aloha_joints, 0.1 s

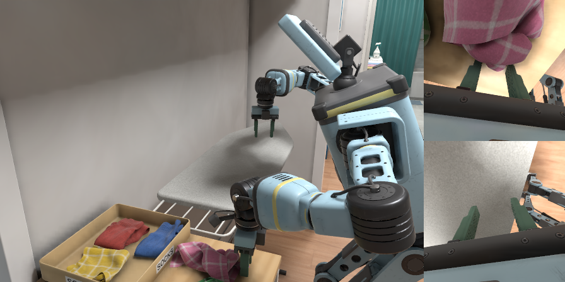R joints 136 59 -102 128 -78 88 -38, 391 -251 1011, 0 0 -100, -97 -26 0, 55. L joints 100 95 -92 131 80 -76 40, 319 428 872, 1 0 -100, 5 -100 0, 41. Torso joints 423. Base. Camera 179 1155 1466, 29 -90 -33, -95 -30 -1
[1.750, 1.650, -1.603, 2.285, 1.388, -1.334, 0.703, 0.37, 2.367, 1.034, -1.773, 2.227, -1.359, 1.544, -0.662, 0.50, 0.423, 0.000, 0.000, 0.000]

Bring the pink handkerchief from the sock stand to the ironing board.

[1.748, 1.649, -1.604, 2.284, 1.386, -1.331, 0.703, 0.31, 2.367, 1.033, -1.773, 2.226, -1.359, 1.544, -0.661, 0.50, 0.423, 0.000, 0.000, 0.000]
